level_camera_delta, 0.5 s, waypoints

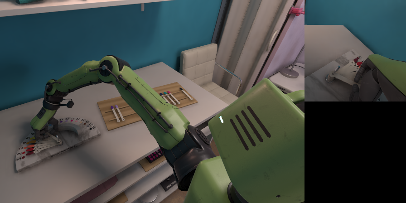R -421 625 494, -1 100 1, -65 0 -76, 0, tips 17 34 106, 19 56 108, 7 43 70, -10 40 63. Base. Camera 659, 3 64 77, 100 -4 0

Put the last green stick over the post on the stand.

R500500500500500500506t500497500i499506500m500500501r500500501 B500500500
